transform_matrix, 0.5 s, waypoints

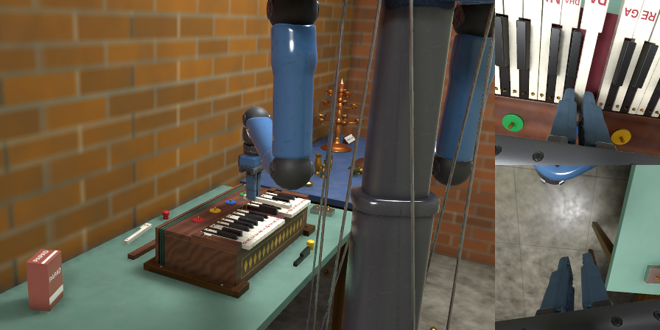R 404 -159 186, 0 0 -100, 24 97 0, 15. L 328 270 164, 0 0 -100, -85 52 0, 10. Base. Camera -1197 371 677, 96 -5 -27, -4 -100 4
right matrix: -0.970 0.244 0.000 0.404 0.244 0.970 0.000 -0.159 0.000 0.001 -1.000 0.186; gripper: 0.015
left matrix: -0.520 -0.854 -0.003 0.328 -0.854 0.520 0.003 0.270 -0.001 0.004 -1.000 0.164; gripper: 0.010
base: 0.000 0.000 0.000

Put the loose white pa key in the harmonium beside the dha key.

right matrix: -0.970 0.244 0.000 0.405 0.244 0.970 0.000 -0.159 0.000 0.000 -1.000 0.186
left matrix: -0.520 -0.854 -0.003 0.327 -0.854 0.520 0.001 0.271 0.001 0.003 -1.000 0.156; gripper: 0.000
